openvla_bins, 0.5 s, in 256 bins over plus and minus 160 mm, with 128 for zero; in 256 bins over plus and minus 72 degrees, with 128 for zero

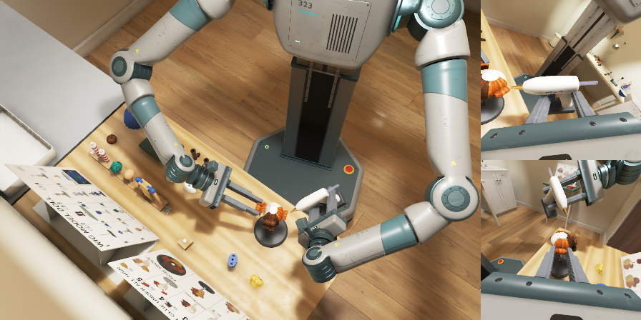R 47 140 1365, 84 46 29, -31 84 -44, 29. L 239 106 1308, 18 -56 80, 67 -53 -52, 48. Base. Camera 1423, -3 -47 -88

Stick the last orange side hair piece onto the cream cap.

139 133 131 128 128 127 41 128 128 128 128 128 128 95 128 128 128
